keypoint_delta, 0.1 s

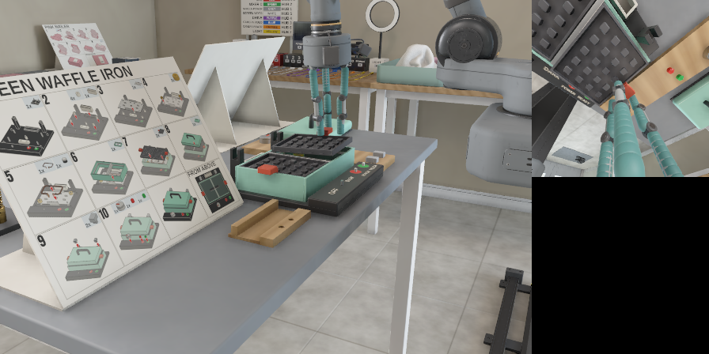R 142 255 1157, 8 100 1, -87 6 48, 35. Base. Camera 355, 0 31 95, 100 0 0

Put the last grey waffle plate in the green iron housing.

R499501499487501506509499494 B500500500
